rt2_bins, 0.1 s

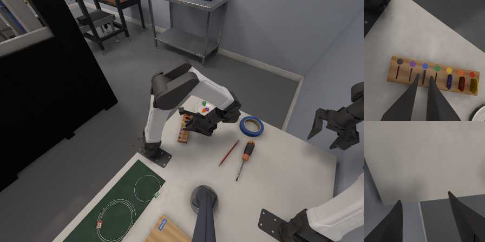R 397 -297 127, 2 1 -100, 1 100 1, 75. L 233 208 51, -16 46 -88, 94 33 1, 18. Camera -98 37 635, 49 29 -82, 51 -86 0

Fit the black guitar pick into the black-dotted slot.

0 128 128 128 128 128 128 0 128 128 125 126 128 128 194
